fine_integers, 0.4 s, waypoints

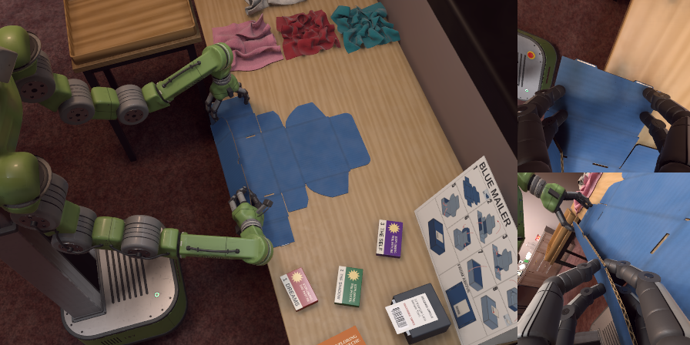R 552 -108 800, 3 91 -42, 60 -35 -72, 0, tips 18 -10 147, 18 5 146, -18 10 147, -18 -4 146. L 582 251 777, 0 0 -100, 94 34 0, 100, tips 18 58 147, 18 -58 147, -18 -58 147, -18 59 146. Base. Camera 529 -974 2398, 5 50 -86, 97 -24 -9
55228,-10764,80043,-19302,-6196,-4394,0,1800,-982,14714,1842,527,14576,-1842,990,14701,-1842,-430,14572,58224,25129,77699,-18059,-25678,36,9968,1809,5804,14665,1842,-5764,14699,-1842,-5800,14658,-1842,5934,14636,0,0,0

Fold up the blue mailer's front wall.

53475,-10718,80842,-17941,-9192,-7591,105,1830,-1065,14697,1842,645,14585,-1842,1085,14694,-1842,-589,14555,58158,25131,77230,-18052,-25680,40,9956,1819,5895,14735,1842,-5763,14599,-1842,-5836,14653,-1842,5583,14738,-7,-8,2
